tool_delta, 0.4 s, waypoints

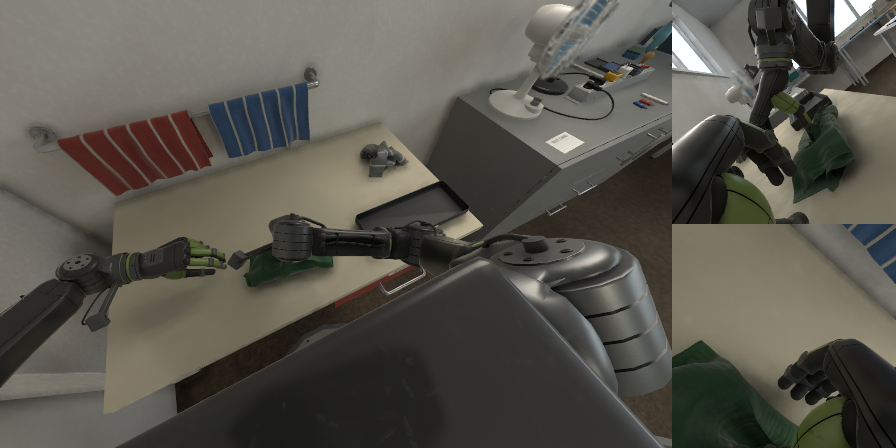R -133 539 272, 0 100 -1, -42 1 91, 54, tips 16 16 126, 20 86 127, 2 84 128, -14 86 124, -30 86 110. L -293 516 204, 58 79 20, -75 61 -24, 31, tips 15 -24 124, 23 -70 126, 6 -70 125, -10 -40 66, -21 -39 60. Base. Head -26 57. Camera 1348, 0 84 54, 100 0 0

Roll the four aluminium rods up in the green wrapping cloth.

R499498502500499500542t498463492i501510498m502512497r501510498l502511496 L501500500500500500501t500500500i500500499m500500500r500500500l501500500 B500500500
